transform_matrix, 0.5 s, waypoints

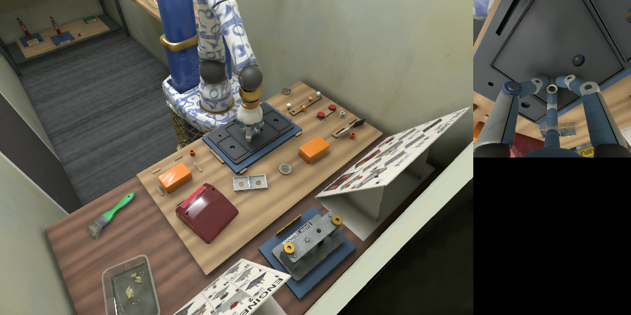R 345 -52 815, -1 0 -100, 97 25 -1, 16, tips 0 -16 147, 14 8 147, -14 8 146. Base. Camera 878 -520 1574, -49 37 -79, 63 78 -2
matrix: -0.251 0.968 -0.011 0.345 0.968 0.251 0.004 -0.052 0.007 -0.010 -1.000 0.815; gripper: 0.016; thumb: 0.000 -0.016 0.147; index: 0.014 0.008 0.147; middle: -0.014 0.008 0.146
base: 0.000 0.000 0.000

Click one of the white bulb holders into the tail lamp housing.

matrix: -0.250 0.968 -0.011 0.345 0.968 0.250 0.004 -0.052 0.007 -0.009 -1.000 0.815; gripper: 0.025; thumb: 0.000 -0.020 0.147; index: 0.018 0.010 0.147; middle: -0.017 0.010 0.146
